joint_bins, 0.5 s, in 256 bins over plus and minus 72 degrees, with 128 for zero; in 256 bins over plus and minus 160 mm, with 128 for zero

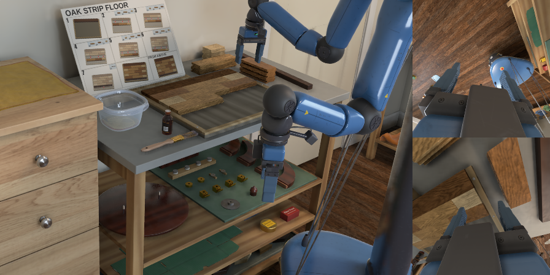R joints 33 10 106 2 -112 29, 431 -434 895, 7 -1 -100, -87 -48 -5, 74. L joints 39 7 108 0 -115 -39, 381 457 888, 0 0 -100, 0 -100 0, 94. Torso joints 701. Base. Camera 500 1690 1626, 3 -89 -45, -100 -7 7

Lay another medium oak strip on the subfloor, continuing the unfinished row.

146 134 119 125 126 78 201 128 128 128 128 128 128 255 128 128 128 128
